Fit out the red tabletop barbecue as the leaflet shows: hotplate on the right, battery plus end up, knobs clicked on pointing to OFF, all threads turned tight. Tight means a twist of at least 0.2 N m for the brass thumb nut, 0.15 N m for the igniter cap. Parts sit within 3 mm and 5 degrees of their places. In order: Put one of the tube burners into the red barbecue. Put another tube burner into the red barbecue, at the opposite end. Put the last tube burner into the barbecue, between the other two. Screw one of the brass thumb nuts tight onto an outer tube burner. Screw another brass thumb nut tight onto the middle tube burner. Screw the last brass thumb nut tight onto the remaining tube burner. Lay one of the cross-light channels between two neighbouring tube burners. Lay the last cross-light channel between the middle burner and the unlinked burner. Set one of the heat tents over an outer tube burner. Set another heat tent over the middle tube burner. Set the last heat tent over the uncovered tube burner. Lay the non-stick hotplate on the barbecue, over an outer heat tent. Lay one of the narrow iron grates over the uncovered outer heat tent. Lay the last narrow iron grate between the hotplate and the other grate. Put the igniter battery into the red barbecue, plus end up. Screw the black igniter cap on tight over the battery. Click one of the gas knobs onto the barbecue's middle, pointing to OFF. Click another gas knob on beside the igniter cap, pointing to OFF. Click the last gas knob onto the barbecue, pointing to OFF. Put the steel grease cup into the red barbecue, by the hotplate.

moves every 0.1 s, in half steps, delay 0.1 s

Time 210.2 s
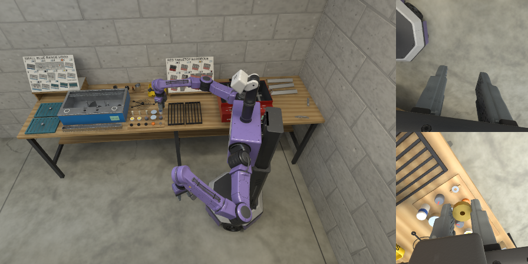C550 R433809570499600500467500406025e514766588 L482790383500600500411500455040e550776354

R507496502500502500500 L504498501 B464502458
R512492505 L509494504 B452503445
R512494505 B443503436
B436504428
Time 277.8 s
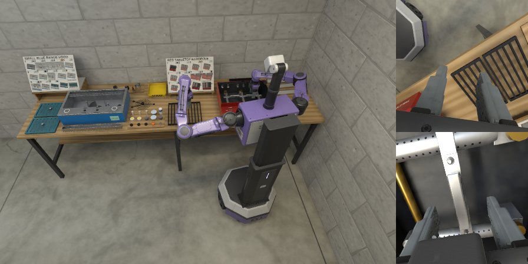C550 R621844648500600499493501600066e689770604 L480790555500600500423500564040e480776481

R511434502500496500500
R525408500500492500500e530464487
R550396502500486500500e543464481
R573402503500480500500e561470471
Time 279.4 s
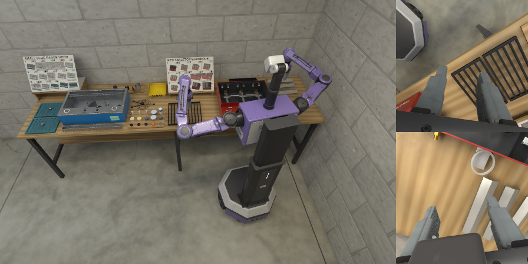C550 R675798652500600500443499582066e721759583 L480790555500600500423500564040e480776481

R513510501
hold
hold
hold
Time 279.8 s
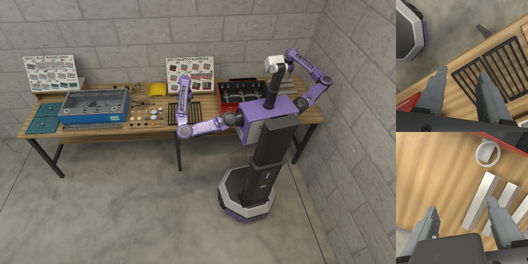C550 R679798652500600500440500580066e722761582 L480790555500600500423500564040e480776481

B501500499
B508500492
B520500479
B535499464
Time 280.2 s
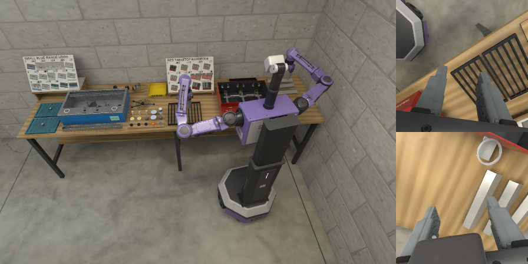C550 R681798651501600501442500581066e723761582 L481790559500600501425500566040e479776483

R502506510 L503502512 B548499456
R502506508 B558498446
L500502508 B564498438
B565497434
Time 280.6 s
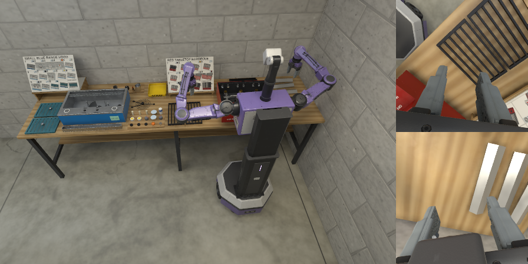C550 R699798660501600500454500589066e729761584 L487790598500600500435500576040e475776518

B562498437
L504498499 B555498442
B544499453
L499498494 B530500466
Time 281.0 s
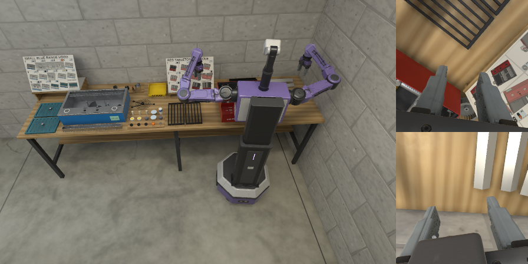C550 R721799667500600500470500595066e738761586 L502790642500600500449500586040e476776567

B515500485
R495494495 L495498489 B504501501
R495494495 B499501516
B499501531
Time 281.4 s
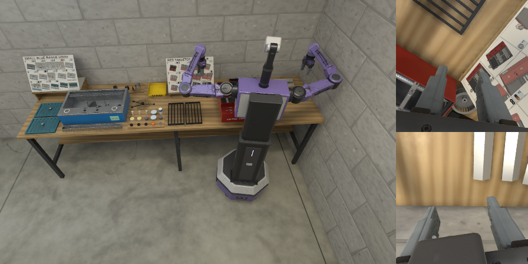C550 R725798669500600500473500596066e741761587 L505790650500600500452500588040e478775583

R499500502 L498500499 B500501545
R497502505 B500501559
R497500503500498500500 L496500499 B500501569
R496498499 B500501577
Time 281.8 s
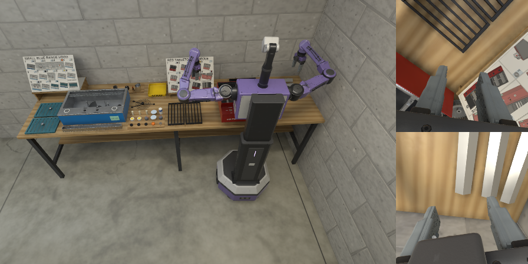C550 R709799683500600500460500592066e736761602 L493790635500600500441500580040e476776567

B500501579
R498500500 L500500498 B500501579
B500501575
B500501569
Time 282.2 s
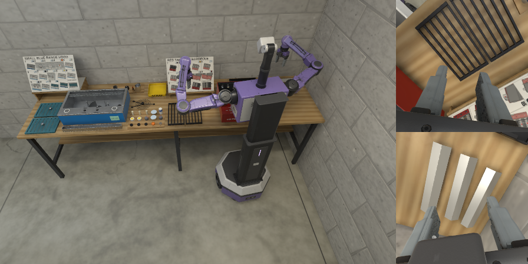C550 R677798701500600500441500581066e722761628 L477790607500600500425500566040e476776537

B500501559
R502500500 B500501546
R504500499 L502498501 B500501531
L503498503 B500501515
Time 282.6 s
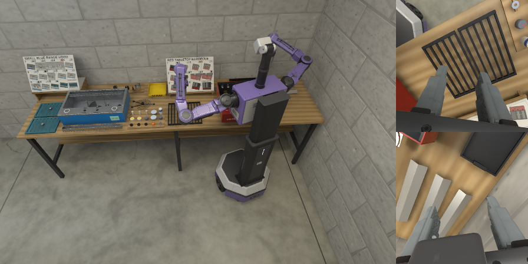C550 R654798710500600500429500571066e708761646 L470790586500600501415500553040e480776515

R506500501 L503498505
hold
hold
R500500498500502500500
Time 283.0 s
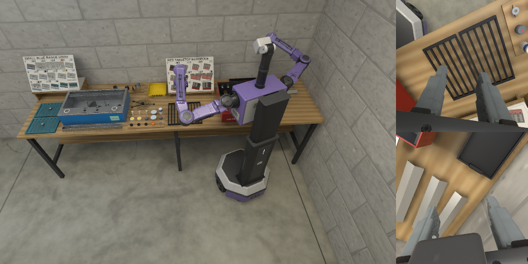C550 R652798711500600500428500569066e705761649 L470790585500600500415500552040e481776512

R500500498
hold
hold
R511494502500504500500 B500500500
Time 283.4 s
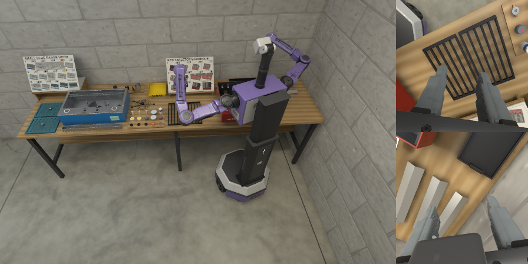C550 R652798711500600500429500570066e706761648 L470790585500600500415500552040e481776512

R524492505500508500500
R554506512500520500500
R583526521500530500500
R607542526500538500500
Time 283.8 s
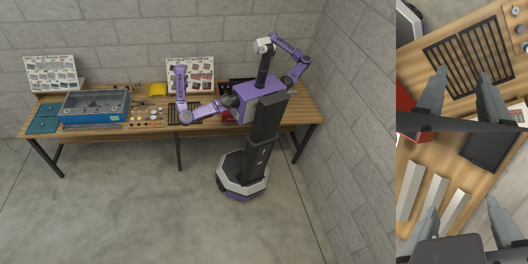C550 R657798712500600500434500575066e707761647 L470790585500600500415500552040e481776512

R616548530500540500500
R618550529500542500500
R618550529500542500500
R618550527500544500500
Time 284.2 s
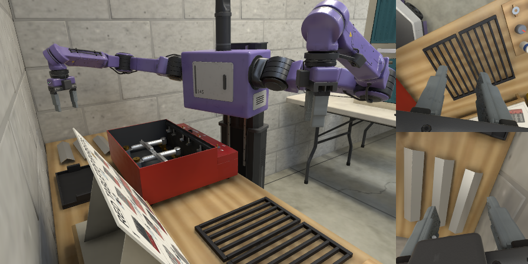C520 R356569526500600500441500419066e407527590 L566553399500600500491500400040e626538441

R423550595500542502500
R421550595500544502500
R424550592500542502500
R435552578502536500500
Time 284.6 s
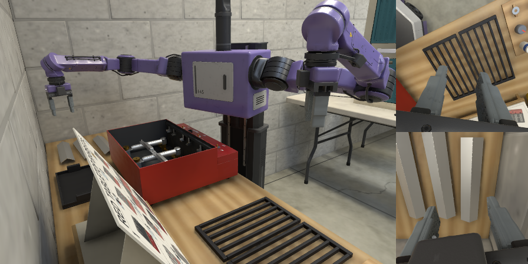C520 R342578542500600500422500437066e408529594 L566553399500600500491500400040e626538441

R450552558502526502500
R470542534502516502500
R486532515
hold
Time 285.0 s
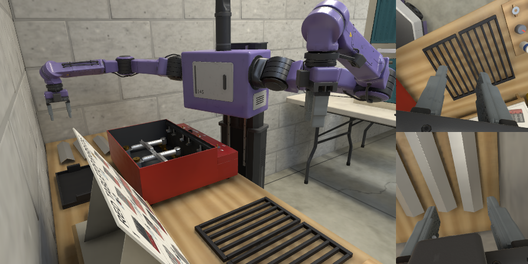C520 R334586552500600500413500450066e408530593 L566553399500600500491500400040e626538441

R500506500
hold
R500500500
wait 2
R501492494
R503490488
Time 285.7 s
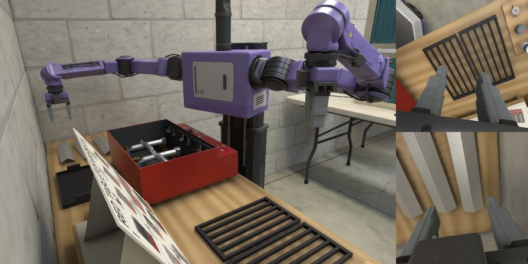C520 R334588552499600500413500451066e408531593 L566553399500600500491500400040e626538441

R507518471e495510493
R512556458
R514592446
R513600443
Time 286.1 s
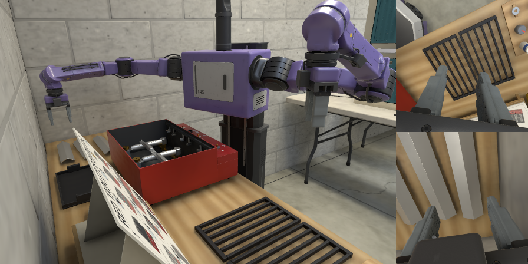C520 R336592547499600500413500451066e407532591 L566553399500600500491500400040e626538441

R511594449
R511578461
R505554477
R502534490
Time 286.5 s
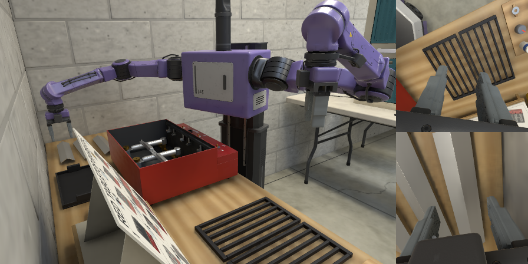C520 R337608539500600501413500451066e405535586 L566553398500600500491500400040e626538441

R501516496498500500500
hold
hold
hold
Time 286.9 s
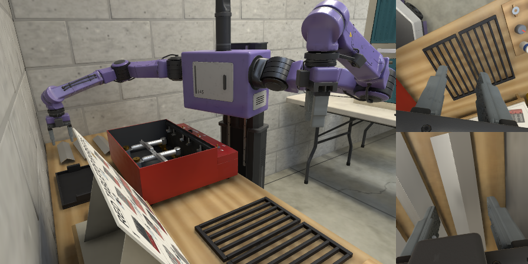C520 R338611538500600500413500451066e405536584 L566553399500600500491500400040e626538441

R496488507
R491484514
R480502532
R476532544
R479566538
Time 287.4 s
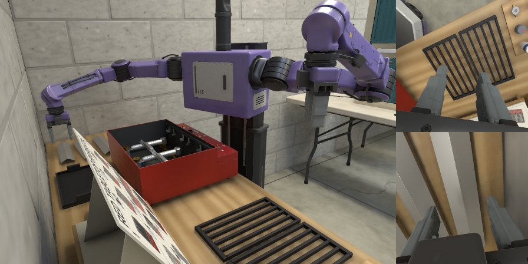C520 R336609540500600500413500451066e405535585 L566553399500600500491500400040e626538441

R487582522
R496578507
R500560500
R500540498
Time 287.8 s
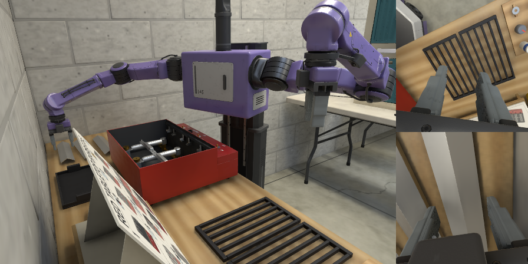C520 R333622545500600500413500450066e404539581 L566553399500600500491500400040e626538441

R500526498
R500516502
hold
hold
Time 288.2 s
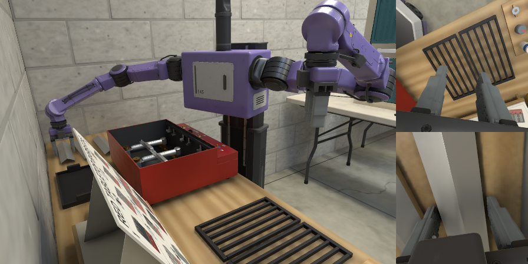C520 R334628545500600500413500451066e404542579 L566553399500600500491500400040e626538441

hold
R500498500500500500486
hold
hold
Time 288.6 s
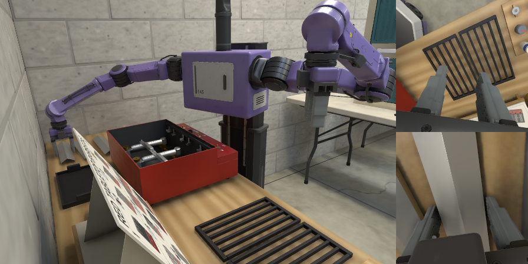C520 R334628545500600500413500451058e404542579 L566553399500600500491500400040e626538441

hold
R500496500
R500484500
R500462500e506492520
R502428498
R504396499
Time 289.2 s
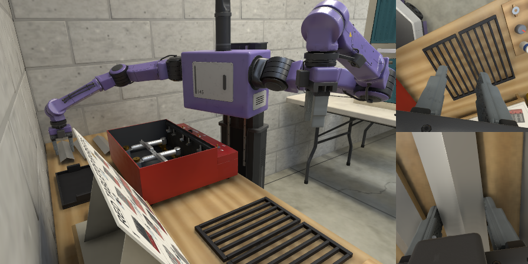C520 R333626545500600500413500450058e404541580 L566553398500600500491500400040e626538441

R514376493500504500500
R526372483500508500500
R550384470500514500500
R571400457500522498500
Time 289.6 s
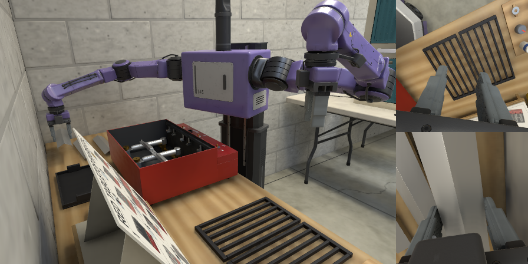C520 R335607544499600500412499452058e406535587 L566553399500600500491500400040e626538441

R592424447500528498500
R604444437500532498500
R612458433500534498500
R614466431498534498500
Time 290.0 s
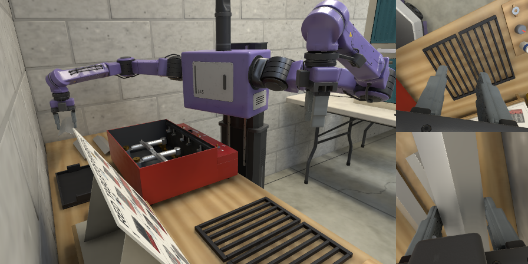C520 R349592536498600500406499466058e409532595 L566553399500600500491500400040e626538441

R616468432498536498500
R616470432498536498500
R616470430501536496500
R616470430501534496500e489494483
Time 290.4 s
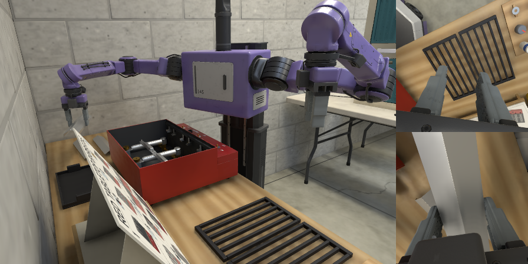C520 R368587524498600500401498487058e410531598 L566553399500600500491500400040e626538441

R616470430500534498500
R618472430498536498500
R616470430498536498500
R618470430498536498500
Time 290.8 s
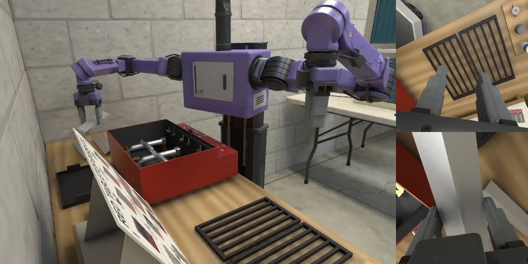C520 R388582512499600500400499508058e408530594 L566553398500600500491500400040e626538441

R616470432500536498500
R616470432500536498500
R616470432500534498500e486460425
R616470432500534498500e490458418
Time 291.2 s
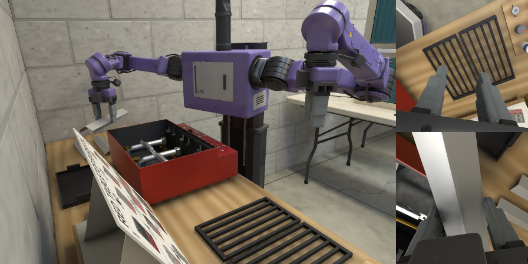C520 R408577501499600500404499529058e405524584 L566553399500600500491500400040e626538441

R616470432498534498500e496456411
R616470430498536498500e501452404
R616470430498536500500
R618470432500536500500
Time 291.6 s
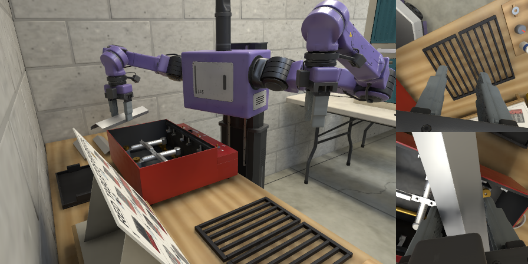C520 R427571489499600500413499549058e404516569 L566553398500600500491500400040e626538441

R616470432500536498500e530442396
R616468432498536498500e540444396
R616470432498534498500e548448398
R616468432498534500500e558446398
